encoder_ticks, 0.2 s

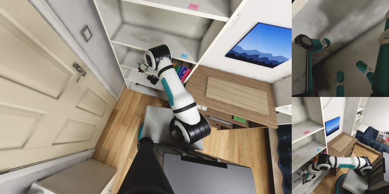R joints -33 70 82 66 -35 -31, 735 278 37, 78 -13 -62, 60 -12 79, 75, tips 0 -46 146, 113 -37 129, 27 37 146, -27 37 146, -124 -34 119. Torso joints 745. Base. Camera -1 198 904, 36 5 -93, 16 -99 0
1675,2849,2980,2800,1646,1691,75,0,-46,146,113,-37,129,27,37,146,-27,37,146,-124,-34,119,745,0,0,2048

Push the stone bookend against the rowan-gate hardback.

1633,2779,3098,2800,1610,1736,76,0,-46,146,113,-36,129,27,38,146,-27,37,146,-133,-40,101,745,0,0,2048
